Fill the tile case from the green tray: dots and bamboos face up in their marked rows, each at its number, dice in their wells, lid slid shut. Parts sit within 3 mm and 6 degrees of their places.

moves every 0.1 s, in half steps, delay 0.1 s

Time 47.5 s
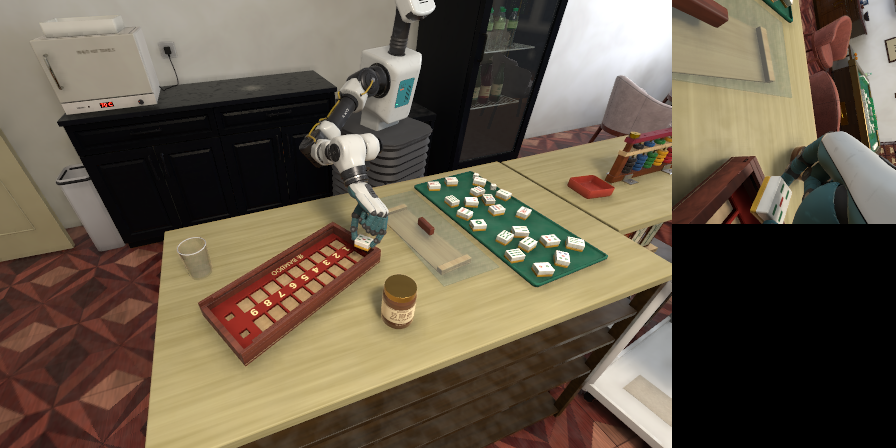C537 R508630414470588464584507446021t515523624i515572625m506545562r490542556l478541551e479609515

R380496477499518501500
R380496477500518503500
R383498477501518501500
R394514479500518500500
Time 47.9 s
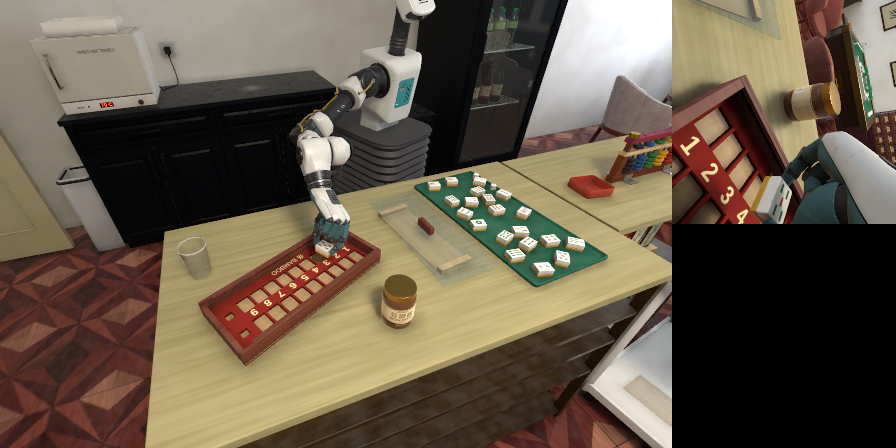C537 R487630409466588468578507438021t515523624i515572625m506545562r490542556l478541551e475603516

R412532484499516501500
R443544491499512501500
R474544498
R494528503499504501500
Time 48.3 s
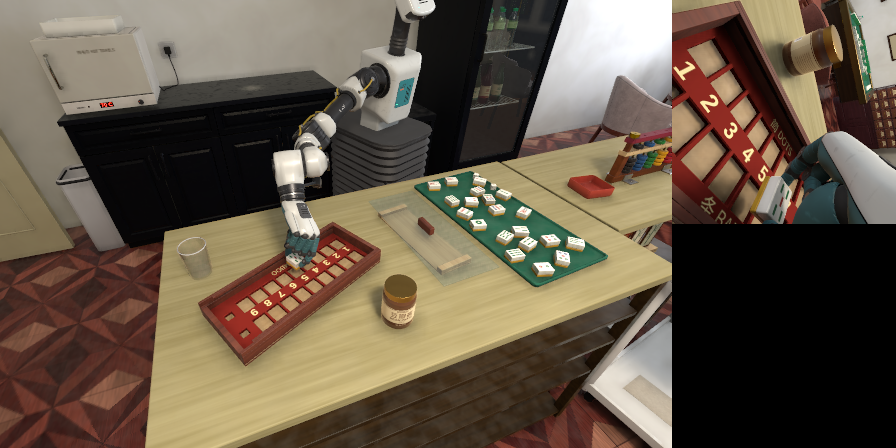C537 R472638405463588471571507430021t515523624i515572625m506545562r490542556l478541551e478603514

R500510506
hold
hold
hold
hold
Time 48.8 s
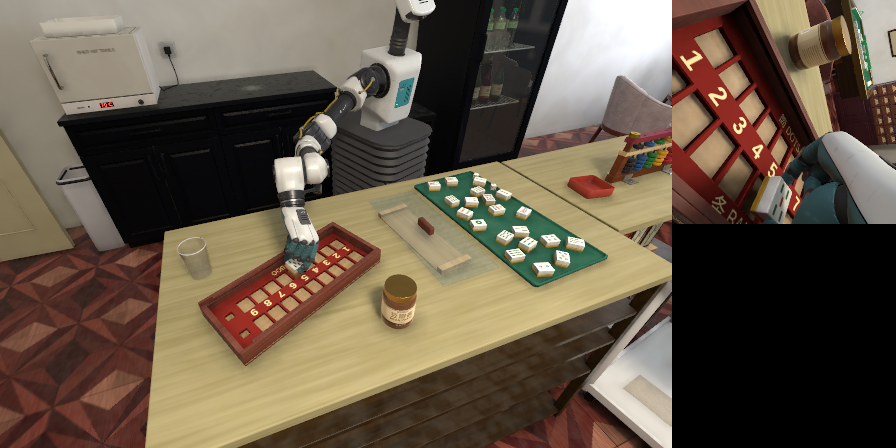C537 R471641405462588471570508429021t515523624i515572625m506545562r490542556l478541551e478605514

R505494507
hold
Rt502514497r500501500
hold
hold
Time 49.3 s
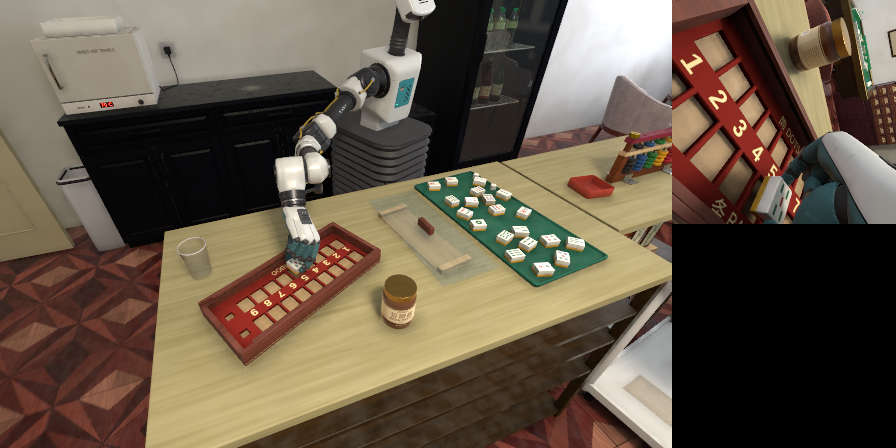C537 R472640406462588471570507429021t516523624i515572625m506545562r490542556l478541551e478605514

R499500504501500499500
R497504503503502497500
R499510504503502497500
R500510506
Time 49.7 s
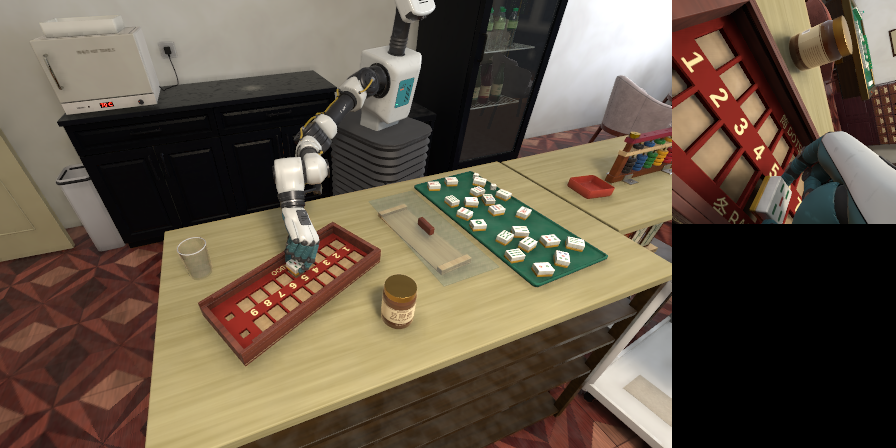C537 R471641405463589473570507429021t516523624i515572625m506545562r490543556l478541551e479605513

R500506506
hold
hold
hold
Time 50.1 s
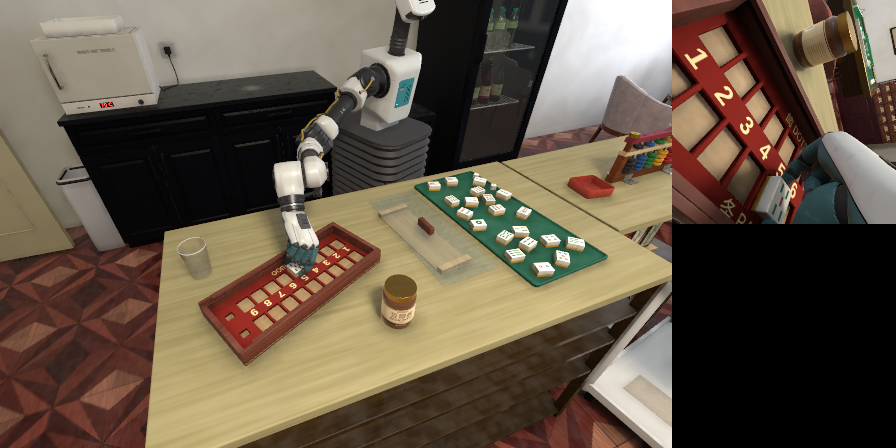C537 R471643405463589473570508429021t516523624i515572625m506545562r490543556l478541551e480606513

R500494506t500507499i500493499
R500492506t500501500i500499500
R502490504t500498500i500502500
R502488504t500497500i500503500
R502482504
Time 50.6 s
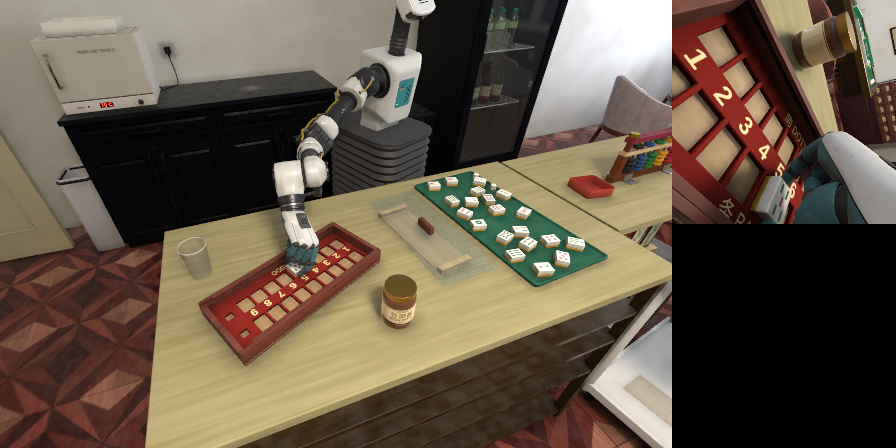C537 R471643405463589473570508429023t516521624i515573625m506545562r490543556l478541551e480606513

R502474504t500497500m500500501
R503460506m500499504r500498502l500499502
R510450509501498499500m500499506r500499504l501498505
R535446518503492497500t499499500i500501500m500500506r500497505l500499504
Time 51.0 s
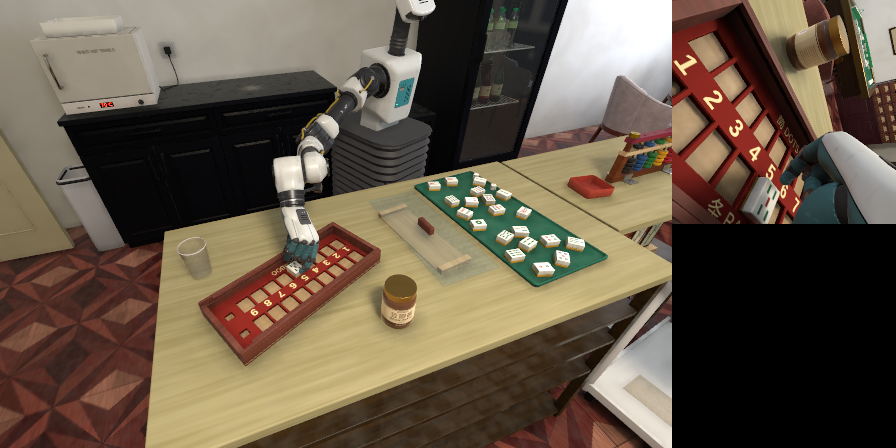C537 R472638405463589473570508429027t516518624i515575625m506545565r490542557l478541552e480604512

R564452528505486494500m500500506r500499506
R588468537508482494500m500499505l500500502
R601484541510480492500m500499504r500501503
R608494542511478491500r500500502
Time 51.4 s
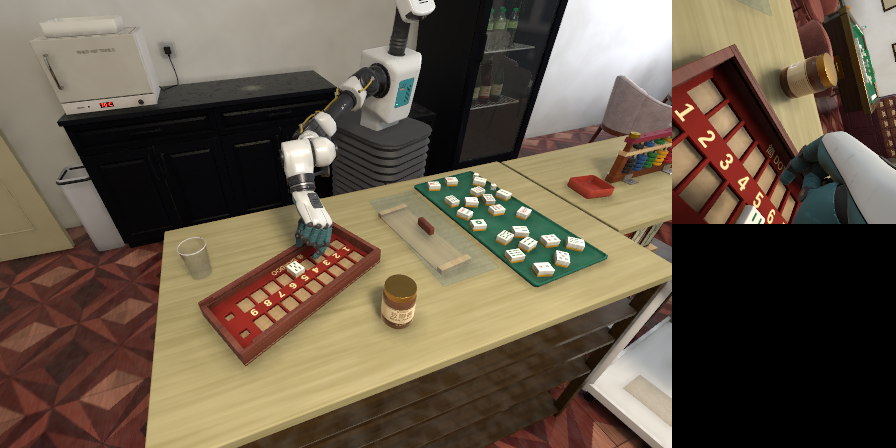C537 R482630409468591473576508435028t515517624i515576625m506544572r490540564l478540556e478603513

R608496542511478491500r500500502l500500502
R609496540509480490500
R607496540508480491500
R608496539508480491500l501500501
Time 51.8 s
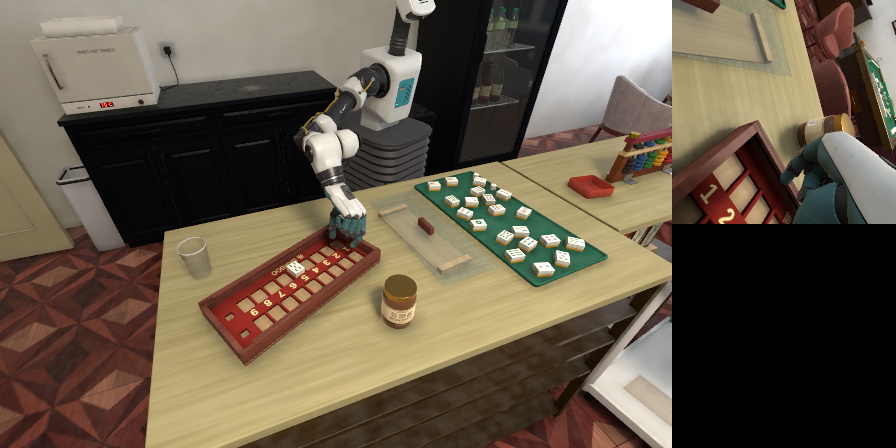C537 R504630417477594476585508447028t515517624i515576625m506543574r490540566l478539558e479606514

R609494540511480491500
R609496540511480491500
R608496539510480492500
R605496539510480492500
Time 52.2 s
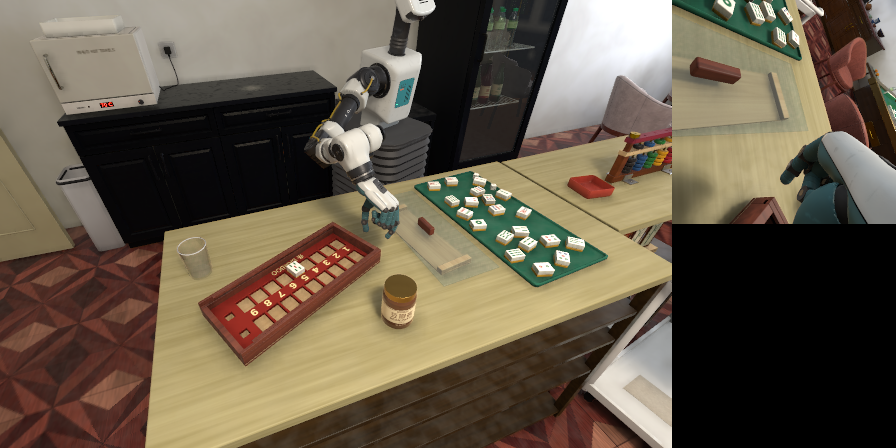C537 R529630425486597480592505461028t515517624i515576625m506543574r490540566l479539559e491614511

R608494539510478492500
R608496539510478492500
R608496539510480492500
R608496539511480491500
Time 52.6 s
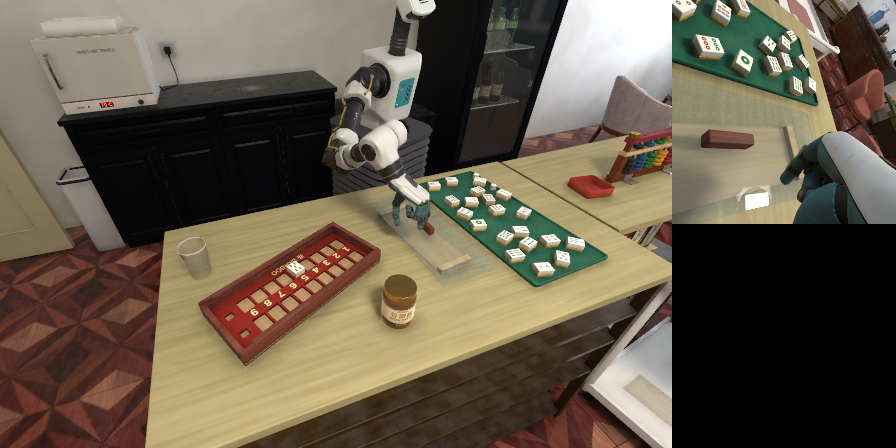C537 R550630432493599485597503475028t515517624i515576625m506543574r490540566l479539559e507619508

R608496539509480490500
R608496539508480491500
R606496538510480492500
R608498539510480492500
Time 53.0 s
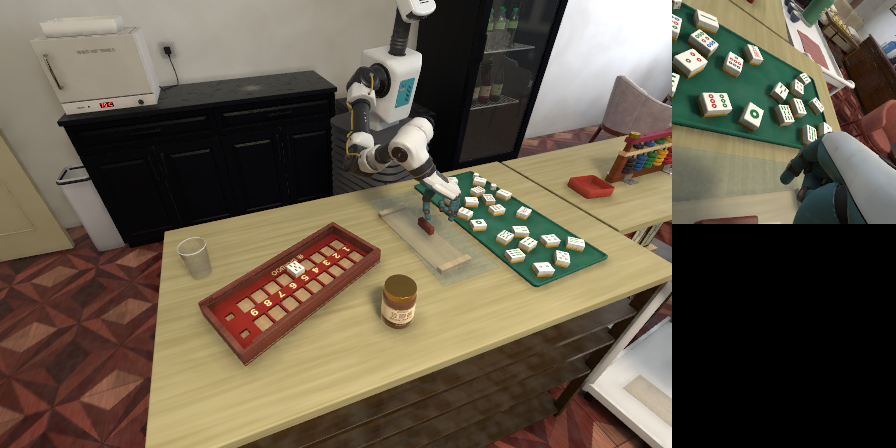C537 R569630439500600490599498487028t515517624i515576625m506543574r490540566l479539559e520622508

R606504538510480492500
R596516534508482491500
R582528529507484493500
R558534523504488496500
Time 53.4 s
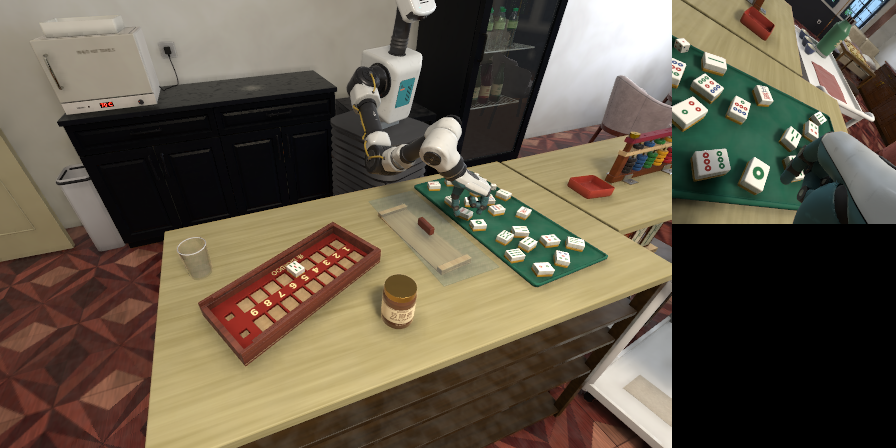C537 R593633447507600498600493502028t515517624i515576625m506543574r490540566l479539559e539622510

R540532518503492497500
R520518510501496499500
hold
R500496503
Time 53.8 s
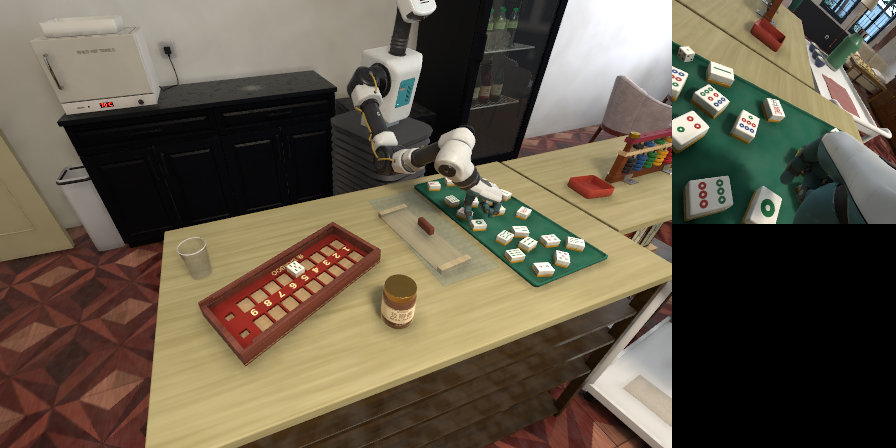C537 R600639449509600501599491507028t515517624i515576625m506543574r490540566l479539559e543623512

R500496503
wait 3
R499496501
hold
hold
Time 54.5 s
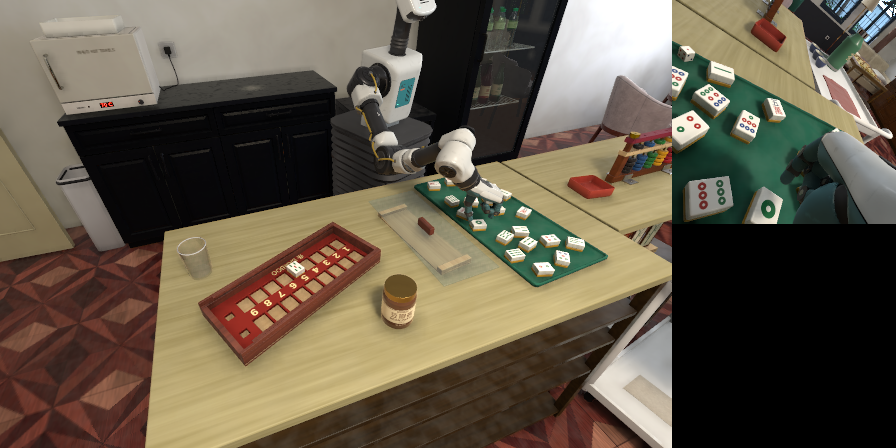C537 R600639449509600501599491507028t515517624i515576625m506543574r490540566l479539559e543623512

hold
R500508503t500498500i500502500
R501520501
R501526501501502499500
R500518503
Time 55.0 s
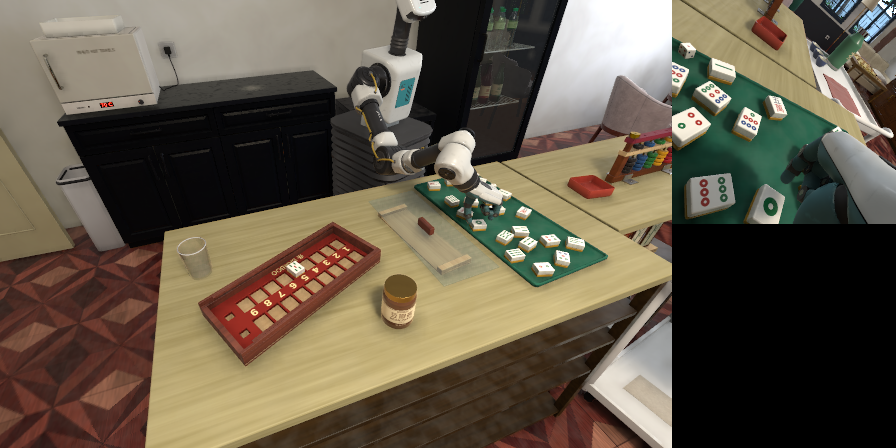C537 R600642449509600501599491507030t515516624i515578625m506543574r490540566l479539559e543624512

R499508504
R500500503
hold
hold
hold
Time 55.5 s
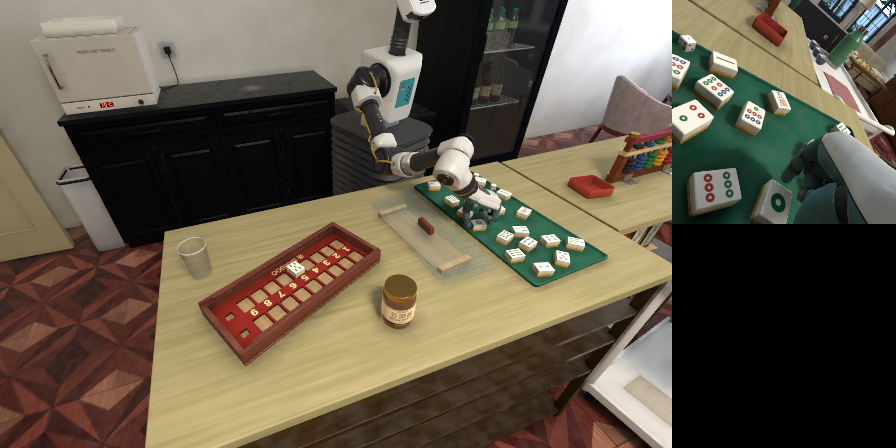C537 R600644449509600501599491506030t515515624i515578625m506543574r490540566l479539559e542624513

R500498503t500506500i500495500
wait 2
Rt500504500i500496500
R500492503t500504500
R500486503t500501500i500499500
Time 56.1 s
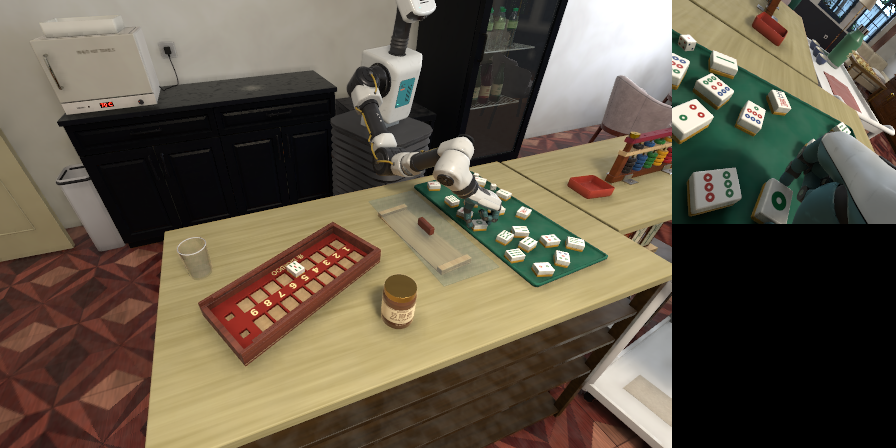C537 R600644449509600501599491506022t515521625i515573625m506543574r490540566l479539559e542625513

R500468503t501507499i501494499m500500499r500500498l500500499
R496450502497502500500t501512497i502488498m500500497r500500497l500500497
R474434496497510500500t501514497i502487497r500500497
R448432488500520500500t501515497i501485497m500500497r500500497l501500498
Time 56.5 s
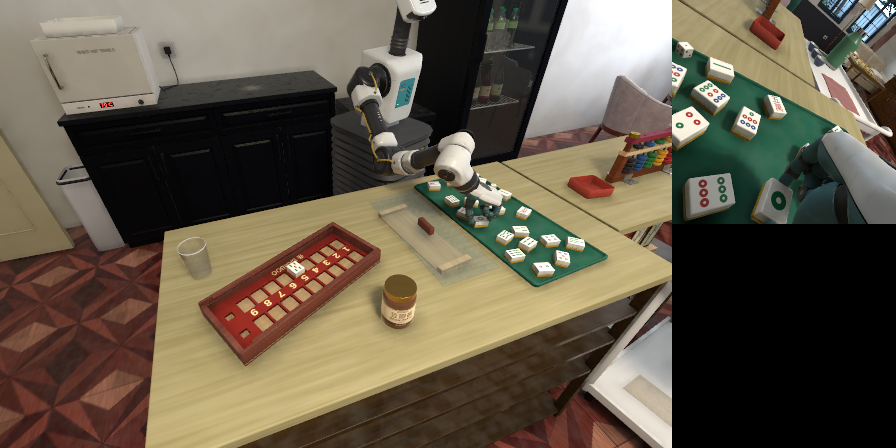C537 R600639449509600501599490506021t515522624i516572625m506544573r490540565l479540558e543623512

R420452478501526499500t501514497m500500497r500500497l501501498
R402476471501526499500i501486497m500500497r500500497l501501498
R391492465500526500500m500500497r500500497l500500498
R391494468499526499500m500500497r500500497l500500498
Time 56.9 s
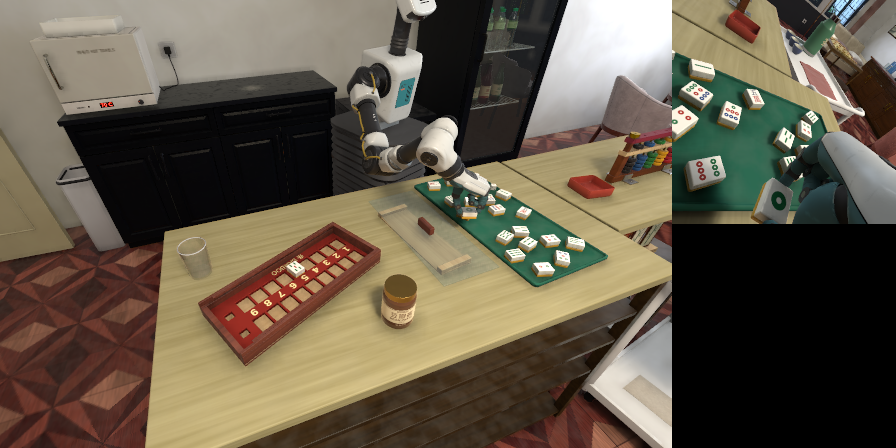C537 R583630443510599499599490488020t515523624i515572625m506544568r490540561l479540554e525622508

R391496468499528499500
R391496468500528500500m500500497r500501498l500501498
R389496467500528500500
R391498468499526499500
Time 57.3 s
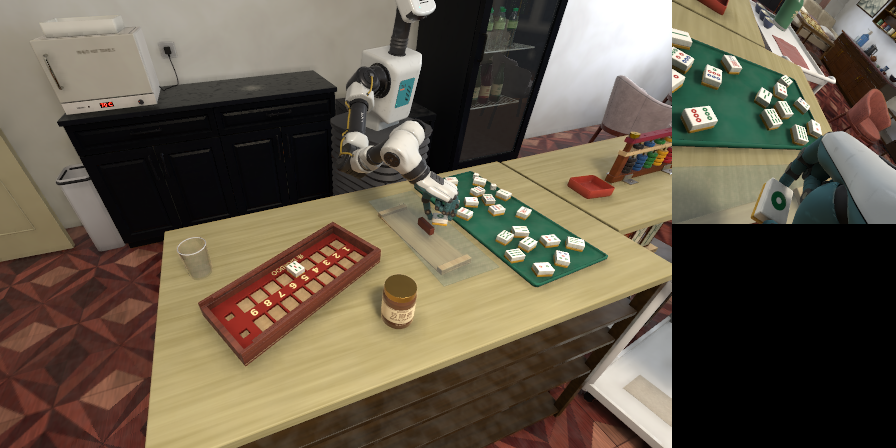C537 R564630437510599497595490472020t515523624i515572625m507544565r490540558l479541552e509621508

R391496468499526499500m500501498r499501499l500501499
R389496467500528500500
R389496467501528499500
R391496468499528499500r500501499
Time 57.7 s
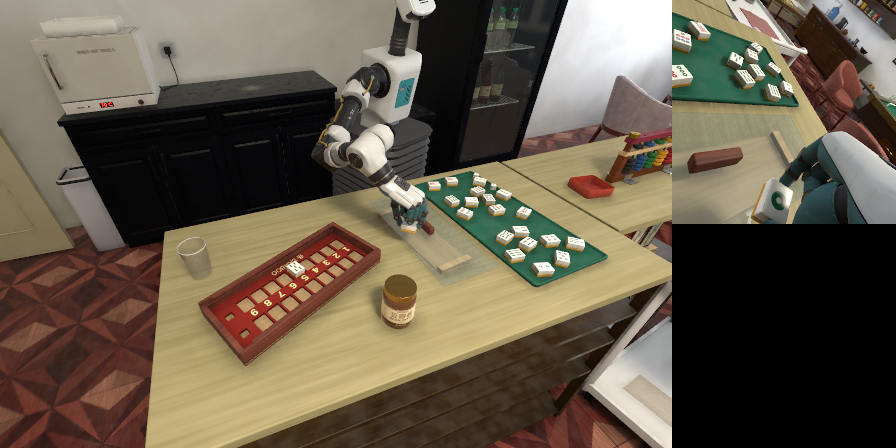C537 R542630430510599495588489455021t515523624i515572625m507545563r490542557l478542551e490614511

R391496468499528499500
R394500468499528499500
R407518472500526500500
R424534479500522500500
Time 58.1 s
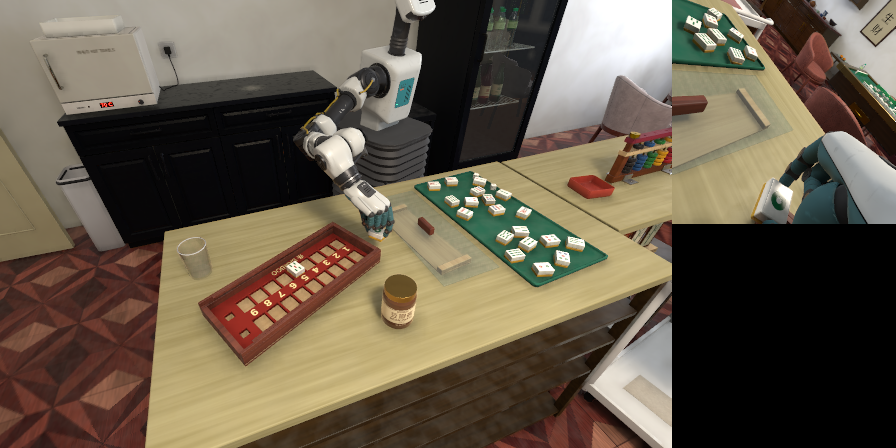C537 R518631422510599493576488437021t515523624i515572625m507545562r490542556l478542551e475603515

R454544488500516500500
R477542495497510500500
R496528502
hold
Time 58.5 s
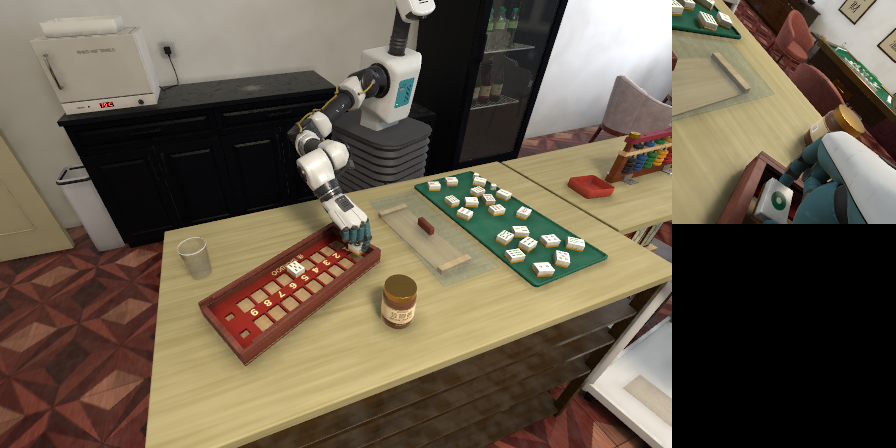C537 R510640419509599491570487430021t515523624i515572625m507545562r490542556l478542551e473604517

R500496506500500500500
hold
hold
R497498503504500501500
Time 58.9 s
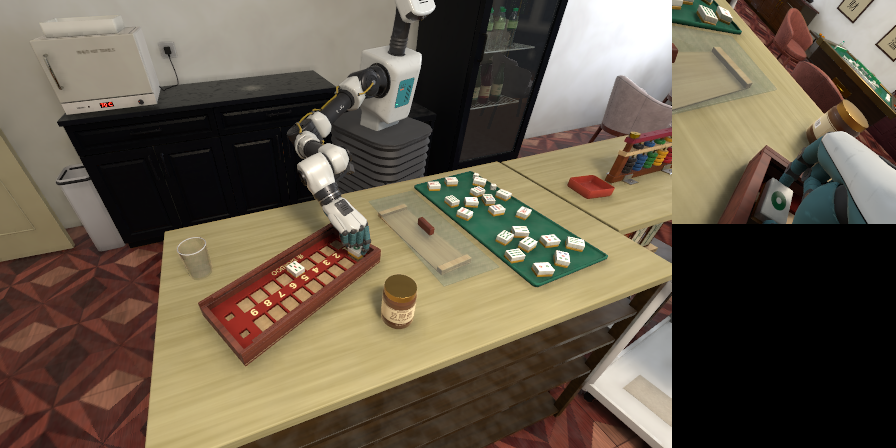C537 R509640419509599491570487429021t515523624i515572625m507545562r490542556l478542551e473604517

R496500504509498502500
R499510504
R500516506
R500512506
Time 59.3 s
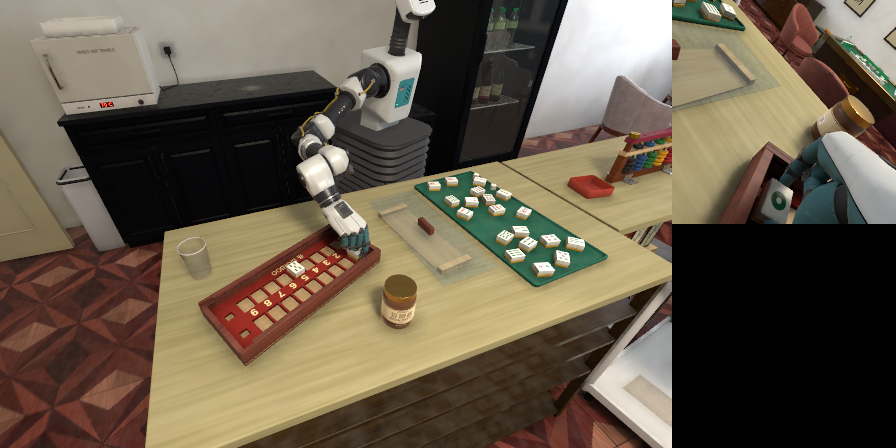C537 R509642419508600495571491430021t515523624i515571625m507545562r490542556l478542551e476606516

hold
hold
hold
R499496504t500511498i502489498
R499494504t500504499i501496499
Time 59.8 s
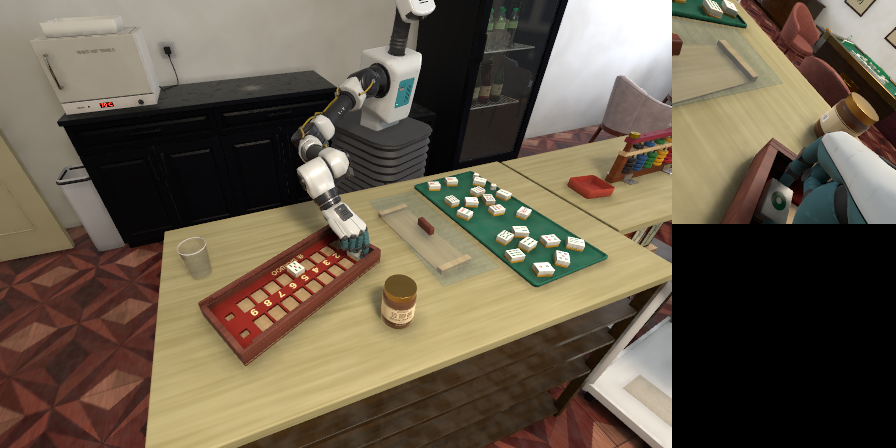C537 R509643419508600495571491430021t515523624i515571625m507545562r490542556l478542551e476607516

R499492504t500499500i500501500
R499488504t500497500i499503500
R500480506t500496500i499504500
R500474506i500503500
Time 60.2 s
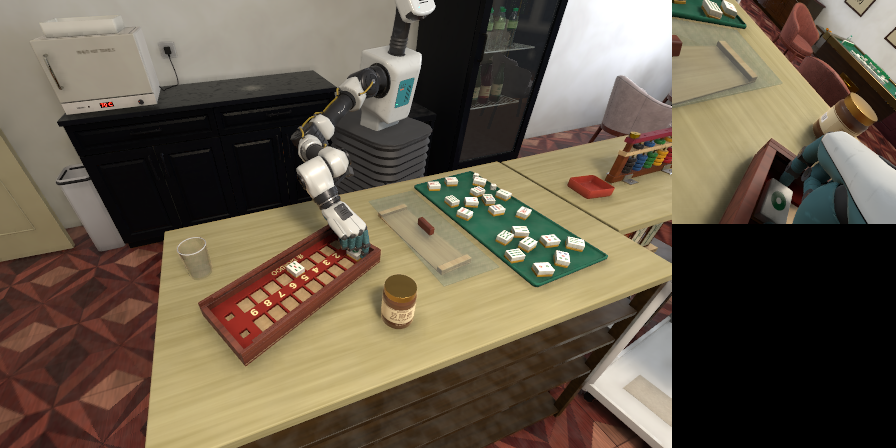C537 R509642419508600495571491430024t515520624i515574625m507545562r490542556l478542551e476606516

R503460506i500501500m500499504r500498502l500499501
R510450507497502497500m500498507r500498506l501498505
R539446511491504495500t500499500m500499509l500498504
R567456518487508491500l501498504
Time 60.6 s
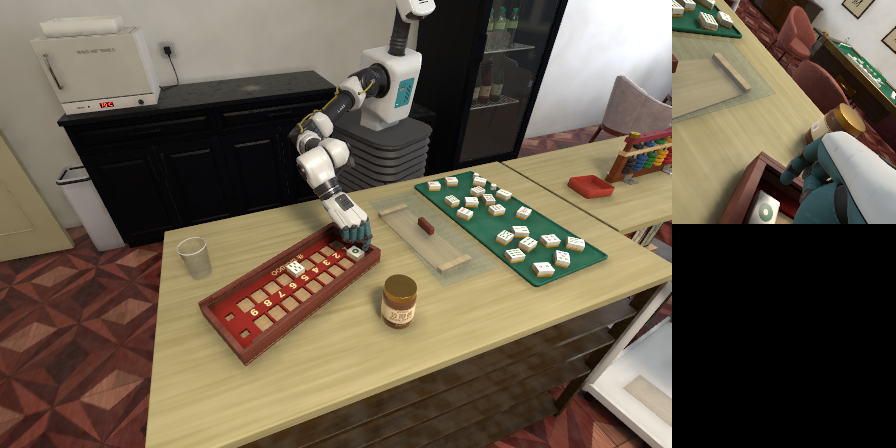C537 R512634420509599493569488429027t515518624i515576625m507543569r490540561l479540555e473602517

R596472522484510488500m500501504r500500502l501498503
R609484523485510487500r500500502
R616494524487510485500m500500502r500500502l500500502
R617498523489508485500r500500502
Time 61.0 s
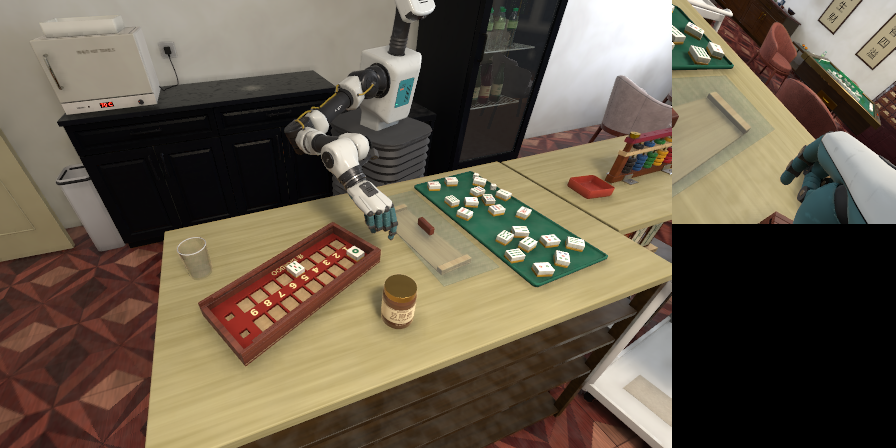C537 R529630423516597484564477427028t515517624i515576625m507544573r490540563l479538557e470602519

R614498523492508485500r500500502
R614496526494508486500r500500502l500500501
R609496535498510487500
R606496548502510489500
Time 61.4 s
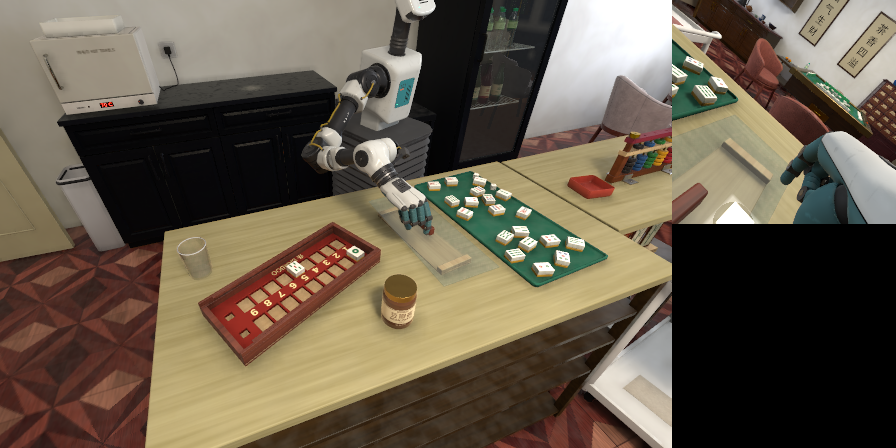C537 R555631428525594478556467424028t515517624i515576625m507543574r490540566l479538559e488625519

R592496565508508491500l500501501
R580496578512508492500
R565496592515508492500
R557496601520508493500
